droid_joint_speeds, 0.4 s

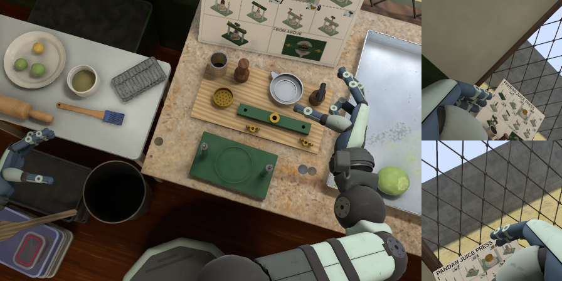R joints 161 -9 -90 131 -77 14 56, 399 -442 479, 91 33 -27, 34 -94 -2, 81, tips 13 -10 103, 20 89 104, 5 90 105, -8 34 56. L joints 127 55 35 121 -28 -4 13, 482 60 349, -13 -99 5, -98 14 12, 81, tips 13 10 103, 18 -89 104, 3 -89 105, -11 -90 102. Torso joints 686. Base. Camera 249 -194 1093, 21 -7 -98, -32 -95 0

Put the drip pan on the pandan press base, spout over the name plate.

[-0.09, 0.26, 0.27, -0.29, 0.20, -0.12, -0.18, 0.25, 0.001, 0.036, 0.004, 0.000, -0.035, 0.001, 0.000, -0.034, 0.000, 0.000, 0.000, 0.000, -0.01, -0.01, 0.00, -0.01, 0.00, 0.00, 0.00, 0.00, 0.000, 0.000, 0.000, 0.000, 0.000, 0.000, 0.000, 0.000, 0.000, 0.000, 0.000, 0.000, 0.001, 0.000, 0.000, 0.000]
